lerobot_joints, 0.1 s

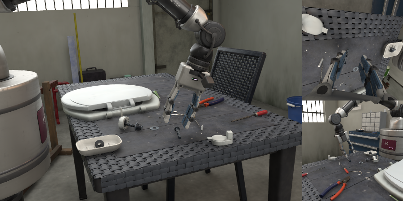R joints 12 67 64 5 70 -90, 540 -92 63, -34 15 -93, -90 23 36, 49. Torso joints 20. Camera 175 -869 356, 33 90 -27, 93 -36 -5
{"j1.pos": 12.3, "j2.pos": 67.0, "j3.pos": 64.1, "j4.pos": 4.5, "j5.pos": 70.2, "j6.pos": -89.8, "grip.pos": 41, "t1.pos": 20.0}

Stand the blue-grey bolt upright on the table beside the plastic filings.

{"j1.pos": 17.2, "j2.pos": 66.4, "j3.pos": 66.1, "j4.pos": 14.7, "j5.pos": 69.4, "j6.pos": -100.9, "grip.pos": 41, "t1.pos": 20.0}
